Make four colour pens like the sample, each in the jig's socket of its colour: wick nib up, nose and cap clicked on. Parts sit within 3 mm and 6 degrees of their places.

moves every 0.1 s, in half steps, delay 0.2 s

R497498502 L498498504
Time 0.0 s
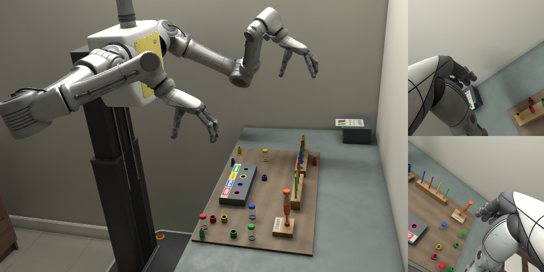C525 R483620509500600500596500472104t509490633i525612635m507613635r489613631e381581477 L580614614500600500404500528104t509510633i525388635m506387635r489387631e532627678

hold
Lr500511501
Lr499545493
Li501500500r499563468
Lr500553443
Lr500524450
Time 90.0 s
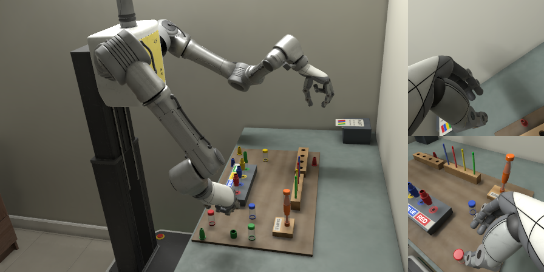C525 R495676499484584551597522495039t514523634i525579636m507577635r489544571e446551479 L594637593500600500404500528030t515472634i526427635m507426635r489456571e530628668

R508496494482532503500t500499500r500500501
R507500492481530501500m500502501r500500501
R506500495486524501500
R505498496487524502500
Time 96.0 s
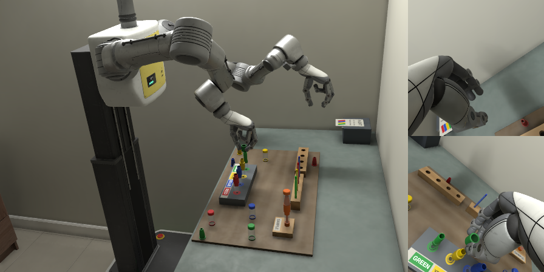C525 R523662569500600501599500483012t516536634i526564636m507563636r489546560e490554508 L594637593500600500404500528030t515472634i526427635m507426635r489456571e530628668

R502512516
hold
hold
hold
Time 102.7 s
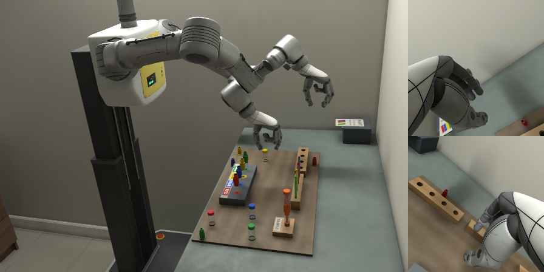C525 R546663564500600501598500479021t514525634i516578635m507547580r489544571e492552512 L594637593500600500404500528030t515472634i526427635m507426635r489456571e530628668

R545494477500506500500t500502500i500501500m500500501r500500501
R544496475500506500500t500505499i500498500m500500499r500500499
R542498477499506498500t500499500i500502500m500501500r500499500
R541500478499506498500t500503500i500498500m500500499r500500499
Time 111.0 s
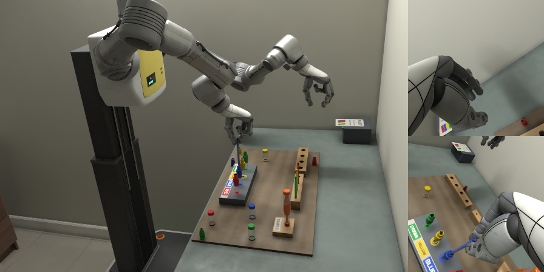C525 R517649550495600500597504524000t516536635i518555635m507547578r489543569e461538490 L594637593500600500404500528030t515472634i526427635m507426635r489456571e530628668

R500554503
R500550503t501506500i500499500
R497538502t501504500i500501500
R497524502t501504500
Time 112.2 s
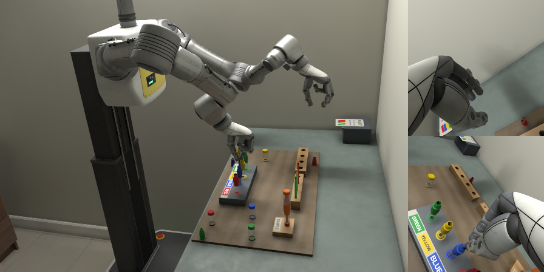C525 R517664550496600500597504524000t517539635i518555636m507547578r489543569e466552488 L594637593500600500404500528030t515472634i526427635m507426635r489456571e530628668

R498506501t499496500i499508500m500500501r500500501
R497502502t499496500
R498488504t499495499i499508500m500500501e504488505
R500470503t499493499i499509500m500500501r500500501e501470509 L498498504
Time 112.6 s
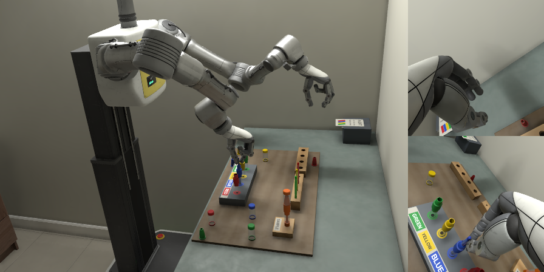C525 R517667550495600501597504523000t516538635i518559635m507547578r489543570e467554488 L594637593500600500404500528030t515472634i526427635m507426635r489456571e530628668

R503458500t499491500i499511501m500500501e497460510
R513456498499504498500t498491500i499511500e497460510
R539470486499510498500t499495500
R567484473499516498500
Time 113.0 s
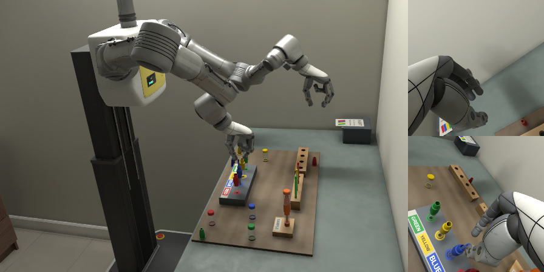C525 R518660550496600501597504523013t515529634i517570635m507547580r489543571e465547489 L594637593500600500404500528030t515472634i526427635m507426635r489456571e530628668

R586496465499520498500
R593504462500522497500
R593508462499524496500e547510530
R592512463498524497500
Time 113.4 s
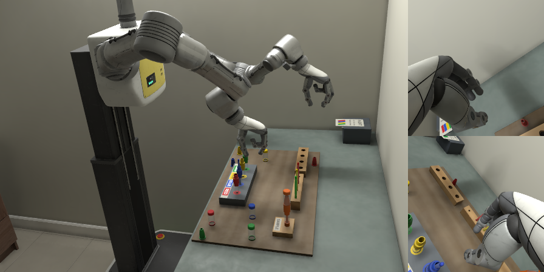C525 R534658543497600501599503510019t514526634i516575635m507547580r489543571e471545493 L594637593500600500404500528030t515472634i526427635m507426635r489456571e530628668

R590512464498522497500
R584514466499520496500
R561512475499514496500
R535508484498508497500
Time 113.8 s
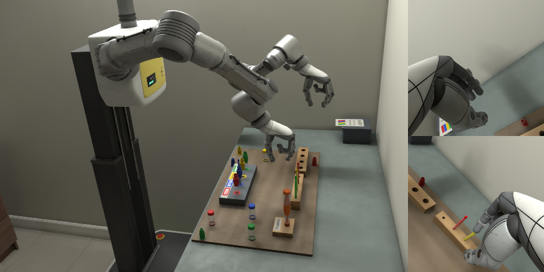C525 R554661534498600500600502493019t514526634i516575635m507547580r489543571e481549500 L594637593500600500404500528030t515472634i526427635m507426635r489456571e530628668

R515502494
R503498500
hold
hold
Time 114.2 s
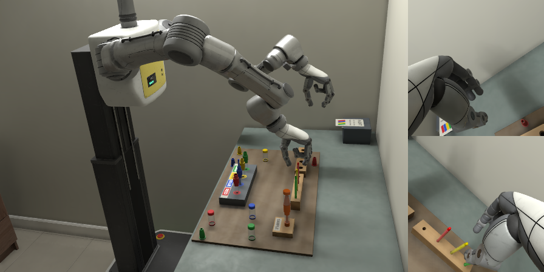C525 R562662531500600500599500488019t514526634i516575635m507547580r489543571e484550502 L594637593500600500404500528030t515472634i526427635m507426635r489456571e530628668

R497512502t500502500
R496526501t501505500i500497500
R496534501
R497536502t501504500
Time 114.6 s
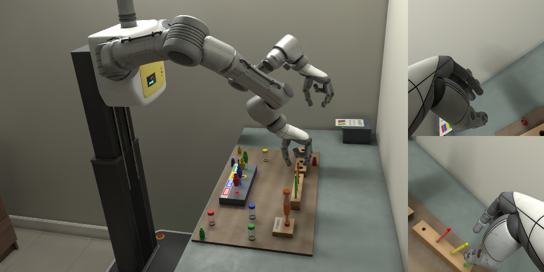C525 R562664531500600500599500488018t515527634i516575635m507547580r489543571e484553502 L594637593500600500404500528030t515472634i526427635m507426635r489456571e530628668

R497528502t501503500i500497500
R497518502t501503500i500497500
Ri500497500
Rt501503500i500497500
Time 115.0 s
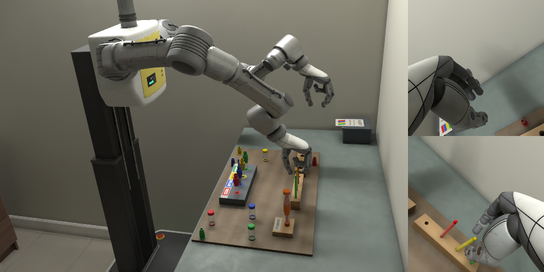C525 R562671531500600500599500488011t515532634i516572635m507547580r489543571e486558502 L594637593500600500404500528030t515472634i526427635m507426635r489456571e530628668

R497498502t500503500i500497500
Rt500503500i500496500
Rt500503500i500496500
Rt500503500i500496500
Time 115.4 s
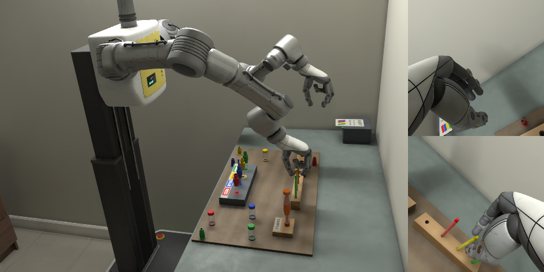C525 R562672531500600500599500488006t516535634i517568635m507547580r489543571e485559502 L594637593500600500404500528030t515472634i526427635m507426635r489456571e530628668

Rt500503500i500496500
Rt500503500i500496500
Rt500503500i500496500
Rt500503500i500496500
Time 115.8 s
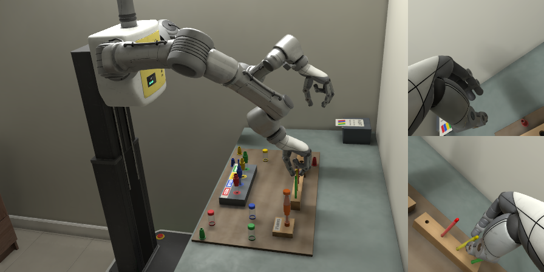C525 R562672531500600500599500488000t517539634i517563635m507547580r489543571e485559502 L594637593500600500404500528030t515472634i526427635m507426635r489456571e530628668

Rt500499500i500498500
Rt500500499
R498496504m500500499r500500499
R498486504t500503499i500498499
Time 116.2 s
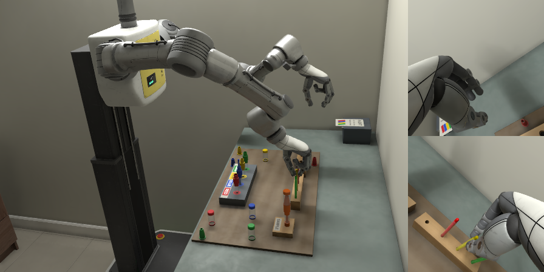C525 R562672531500600500599500488000t517539634i517561636m507547580r489543571e485558502 L594637593500600500404500528030t515472634i526427635m507426635r489456571e530628668

R497472502t500503500m500500498r500500498
R497460502
R495450504e496460508
R487442509500496500500
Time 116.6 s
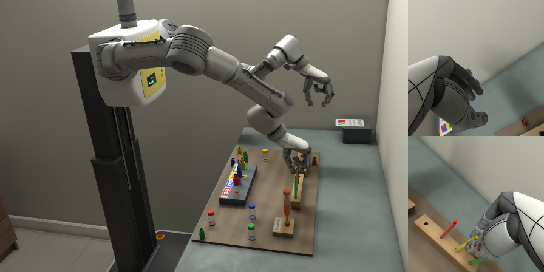C525 R562668531500600500599500488000t517540634i517561635m507547578r489543569e484554502 L594637593500600500404500528030t515472634i526427635m507426635r489456571e530628668

R475436520500492500500
R454438536500486500500
R435442550500482500500
R423452561501480502500
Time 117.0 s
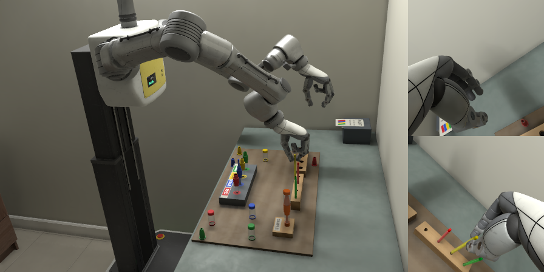C525 R559655534501600500600499492000t517540634i517561635m507547578r489543569e479544500 L594637593500600500404500528030t515472634i526427635m507426635r489456571e530628668

R420460566500480503500
R418470567500478503500e478470497
R417478566501478502500e483480497
R418486567501480502500
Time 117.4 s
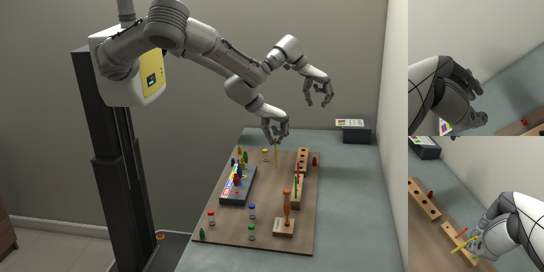C525 R542645546501600500600499507000t517540634i517561635m507547578r489543569e471536497 L594637593500600500404500528030t515472634i526427635m507426635r489456571e530628668

R422492562501482502500
R440500546501488502500
R461504531498492501500
R483502517
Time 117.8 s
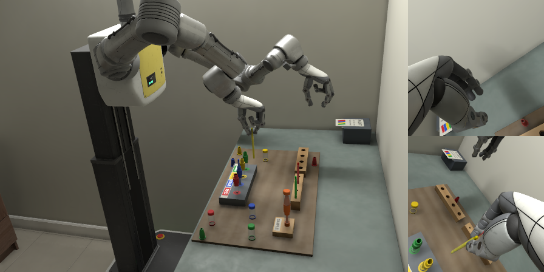C525 R526643559501600500598499521000t517540634i517561635m507547578r489543569e468536496 L594637593500600500404500528030t515472634i526427635m507426635r489456571e530628668

R493500508
R497500502501500502500
hold
hold
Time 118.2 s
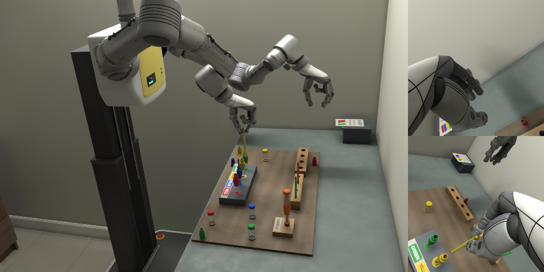C525 R522643562500600500597500524000t517540634i517561635m507547578r489543569e469536496 L594637593500600500404500528030t515472634i526427635m507426635r489456571e530628668

R492500506
R486504508
R486506508
R488506507
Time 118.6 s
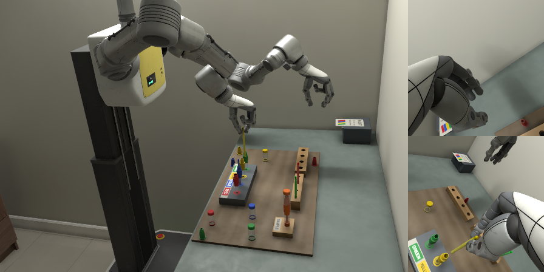C525 R521644562500600500597500524000t517540634i517561635m507547578r489543569e469537496 L594637593500600500404500528030t515472634i526427635m507426635r489456571e530628668

R489502505
hold
hold
hold
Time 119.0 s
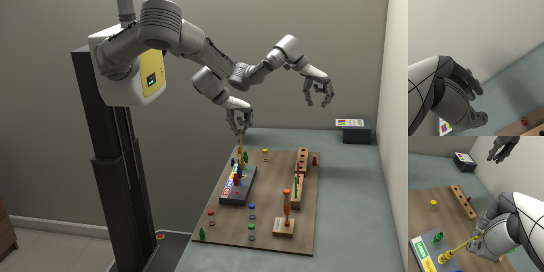C525 R519645563500600500597500524000t517540634i517561635m507547578r489543569e469538495 L594637593500600500404500528030t515472634i526427635m507426635r489456571e530628668

R500502503
R498506501
R498510501
R498510501
hold
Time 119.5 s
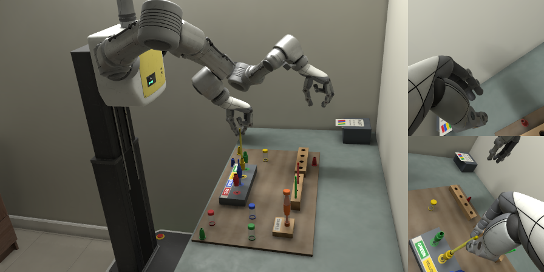C525 R519646563500600500597500524000t517540634i517561635m507547578r489543569e470540495 L594637593500600500404500528030t515472634i526427635m507426635r489456571e530628668

hold
hold
R498508504
R500520503
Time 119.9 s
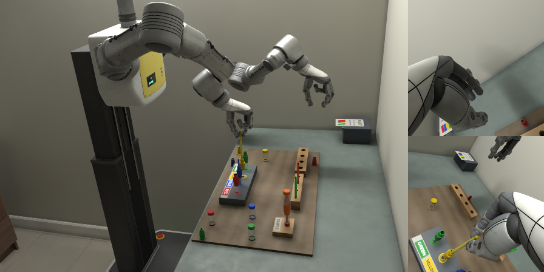C525 R519647563500600500597500524000t517540634i517561635m507547578r489543569e470540495 L594637593500600500404500528030t515472634i526427635m507426635r489456571e530628668

R500534503e518530501
R500546503e523540501
R500554503e524552502
R498552501e520550500
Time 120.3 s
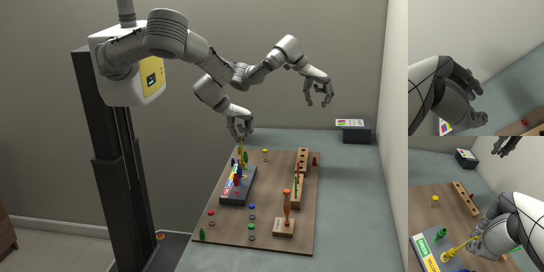C525 R519655563500600500597500524000t517540634i517561635m507547578r489543569e474547495 L594637593500600500404500528030t515472634i526427635m507426635r489456571e530628668

R497538502e514536499
R497522502e508526501
R497510502e506512501
hold
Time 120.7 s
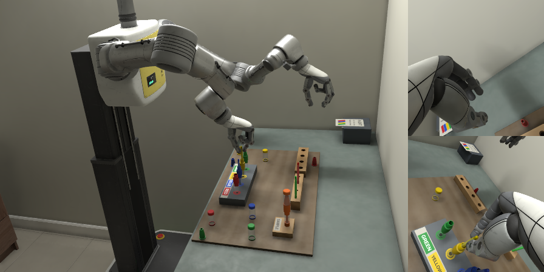C525 R520664563500600500597500524000t517540634i517561635m507547578r489543569e476555494 L594637593500600500404500528030t515472634i526427635m507426635r489456571e530628668

hold
hold
hold
hold
R498498501
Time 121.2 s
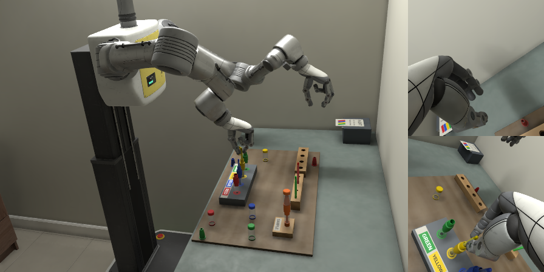C525 R519664563500600500597500524000t517540634i517561635m507547578r489543569e477555494 L594637593500600500404500528030t515472634i526427635m507426635r489456571e530628668

hold
R498498501
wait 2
R498502501t500501500i500499500
R498506501t500501500i500499500
R497508502t500499500i500501500
R498508504
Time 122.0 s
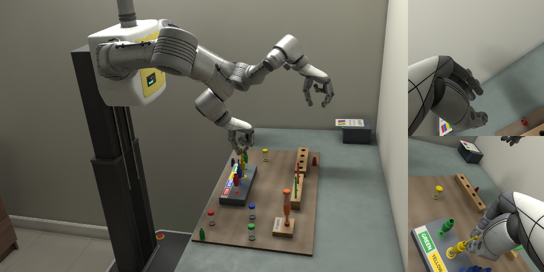C525 R520665563500600500597500524000t517540634i517561636m507547578r489543569e476556494 L594637593500600500404500528030t515472634i526427635m507426635r489456571e530628668

R500508503t500498500i500502500
R498506501
R497488502t499495500i499505500
R498468501t499492500i499508500m500500501r500500501
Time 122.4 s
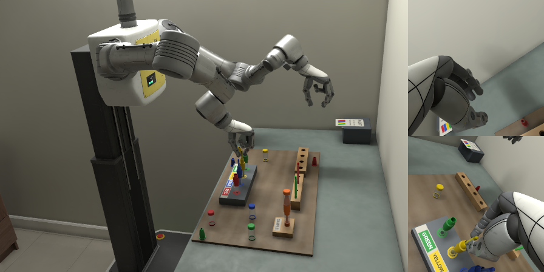C525 R520667563500600500597500524001t516538634i517563636m507547578r489543569e477558494 L594637593500600500404500528030t515472634i526427635m507426635r489456571e530628668

R504458499500502500500t498490500i499511500m500500502r500500502
R514458495500506500500t499492500
R541470482500514500500i500505500
R571486468500524500500r500500501e516484518
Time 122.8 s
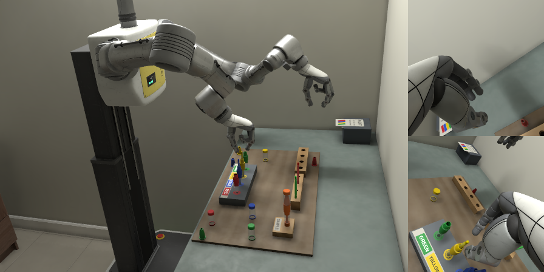C525 R521659562500600500598500522016t515528635i516573636m507547579r489543571e475551494 L594637593500600500404500528030t515472634i526427635m507426635r489456571e530628668

R588498461500530500500i500501500e528494524
R594504459499534498500m500500501
R594508459499534498500
R593510457499534498500
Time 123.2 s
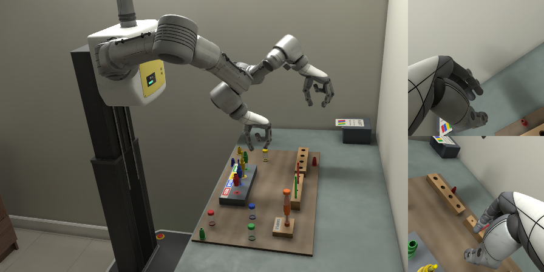C525 R540658553500600500600500500019t515526634i517575636m507547580r489543571e479549498 L594637593500600500404500528030t515472634i526427635m507426635r489456571e530628668

R589512460499532498500
R582514463499530498500
R563512471499522498500e534524530
R540508483499512498500
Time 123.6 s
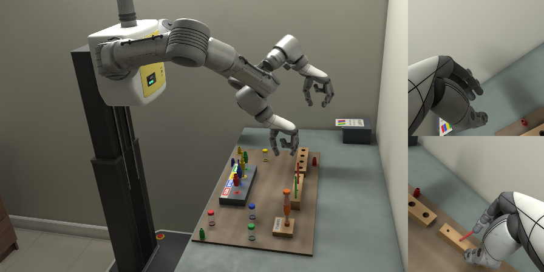C525 R559661544500600500597500476019t515526634i517575636m507547580r489543571e487554504 L594637593500600500404500528030t515472634i526427635m507426635r489456571e530628668

R517502493
R502500499499502498500
hold
hold
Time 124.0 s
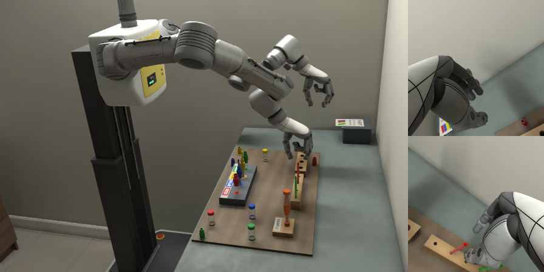C525 R565663541500600500595500470019t515526634i517575636m507547580r489543571e489555507 L594637593500600500404500528030t515472634i526427635m507426635r489456571e530628668

hold
hold
R497510502t501505500i500496500
R497524502t501506500i500494500
R497532502t501506500
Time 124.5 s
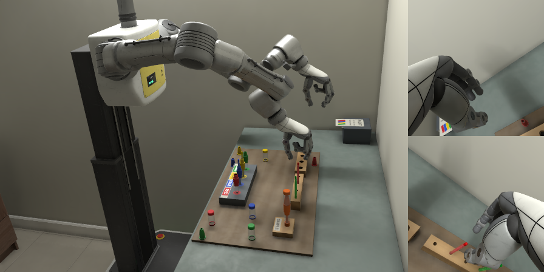C525 R565663542500600500595500470019t515526634i517575636m507547580r489543571e489556507 L594637593500600500404500528030t515472634i526427635m507426635r489456571e530628668

R497534502t501505500i500494500
R497528502t501504500i500494500
R498516501t501504500i501494500
R497508502t501504500i501494500
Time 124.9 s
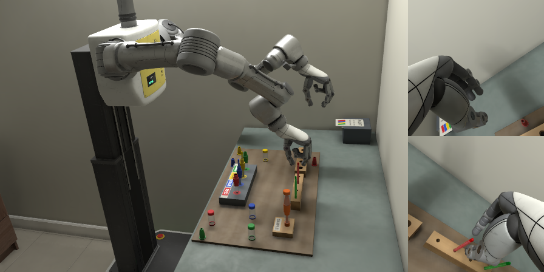C525 R565670542500600500596500470008t516534634i517568636m507547581r489543571e491561507 L594637593500600500404500528030t515472634i526427635m507426635r489456571e530628668

Rt501505500i501494500
Rt501505500i501494500
Rt501505500i501494499
Rt500501499i500497499m500500499r500500499
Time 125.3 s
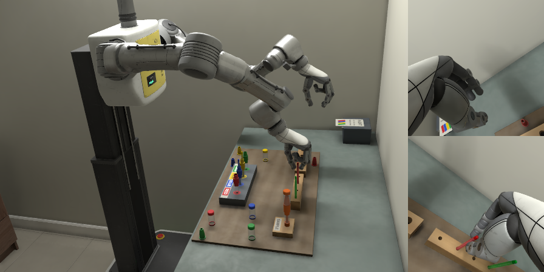C525 R565672542500600500595500470000t517539635i518561636m507547581r489543571e491563507 L594637593500600500404500528030t515472634i526427635m507426635r489456571e530628668

R498498501t500501499m500500498
Rr500500498
hold
hold
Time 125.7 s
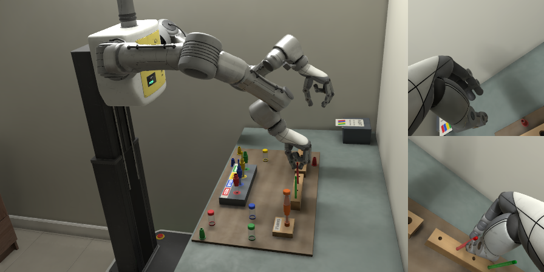C525 R565672542500600500595500470000t517538634i518559636m507547579r489543571e491562507 L594637593500600500404500528030t515472634i526427635m507426635r489456571e530628668

R497484502
R497468502
R498458501
R496452501
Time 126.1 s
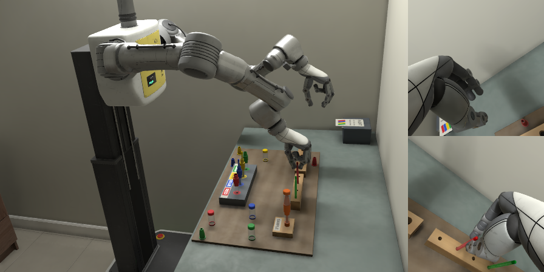C525 R565670542500600500596500470000t517538634i517559636m507547579r489543569e491560507 L594637593500600500404500528030t515472634i526427635m507426635r489456571e530628668

R486442501500496500500
R470436500500490500500
R442438495500484500500e454448471
R418442493501482502500
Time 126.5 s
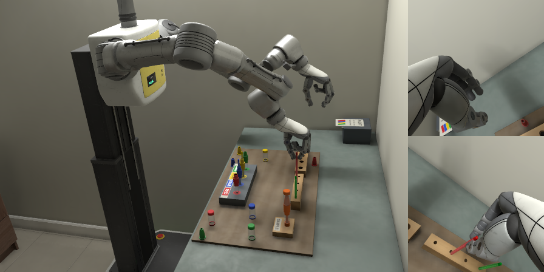C525 R563659541501600500596499472000t517538634i517559636m507547579r489543569e485551504 L594637593500600500404500528030t515472634i526427635m507426635r489456571e530628668

R403450489501480502500
R397460488501478502500
R396470489500478503500
R394478491500480503500e418476463
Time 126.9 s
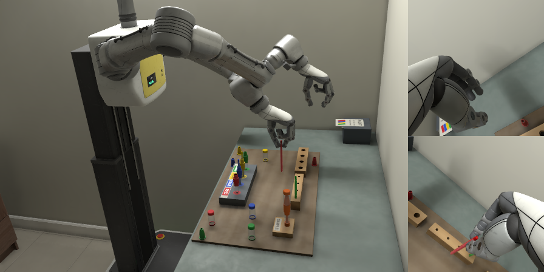C525 R546647539501600500599499486000t517538634i517559636m507547579r489543569e469541493 L594637593500600500404500528030t515472634i526427635m507426635r489456571e530628668

R394486491501480502500e418484466
R400494492501482502500e419492467
R425500495500488503500
R452504498500492503500
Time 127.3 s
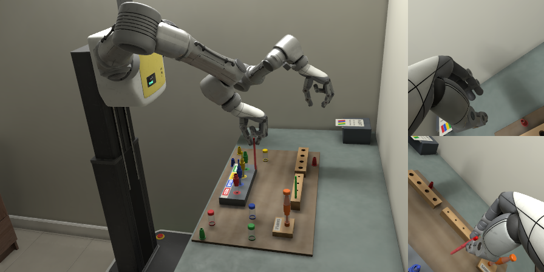C525 R523643536501600500600499502000t517538634i517559636m507547579r489543569e449538485 L594637593500600500404500528030t515472634i526427635m507426635r489456571e530628668

R477504499
hold
R498500504
hold
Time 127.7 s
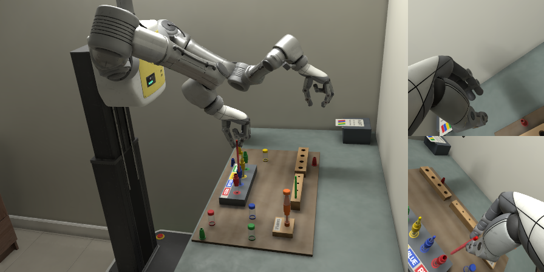C525 R515643535501600500600499507000t517538634i517559636m507547579r489543569e444538483 L594637593500600500404500528030t515472634i526427635m507426635r489456571e530628668

hold
hold
hold
R498498504
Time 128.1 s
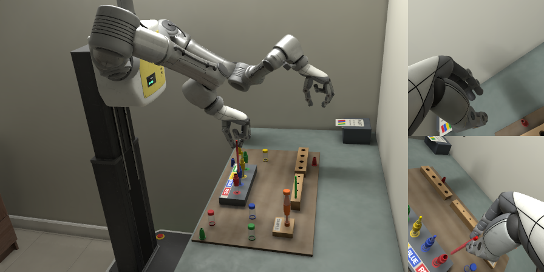C525 R515643535500600500600500507000t517538634i517559636m507547579r489543569e444538483 L594637593500600500404500528030t515472634i526427635m507426635r489456571e530628668

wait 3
R492502506
R489506508
R487506509
R489506508
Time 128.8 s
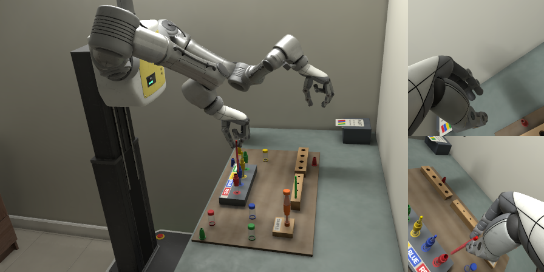C525 R514644536500600500600500507000t517538634i517559636m507547579r489543569e444539483 L594637593500600500404500528030t515472634i526427635m507426635r489456571e530628668

R493502508
R496500505
hold
hold
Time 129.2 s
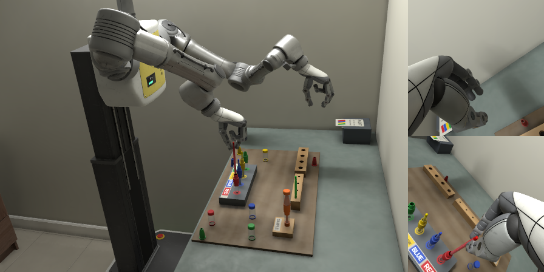C525 R512645537500600500600500507000t517538634i517559636m507547579r489543569e444540482 L594637593500600500404500528030t515472634i526427635m507426635r489456571e530628668

R498500501
R498502501
R498506504
R498508504
